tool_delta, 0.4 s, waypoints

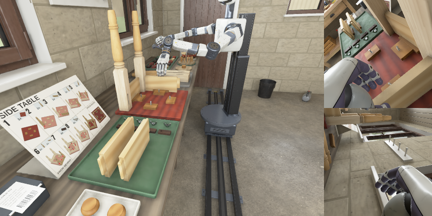R -58 285 1981, -84 47 -26, -3 -52 -85, 60, tips 15 9 124, 21 84 126, 4 84 126, -13 85 121, -27 87 109. L -21 368 1208, -4 100 -1, 35 2 94, 35, tips 15 -22 125, 21 -72 125, 4 -72 126, -12 -73 122, -27 -75 110. Base. Camera 1284, -2 47 88, 100 3 0

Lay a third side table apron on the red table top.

R500500500t500500500i500500500m500500500l500500500 L498511472514503530501t500500500i500500500m500500500r500500500l500500500 B500500500
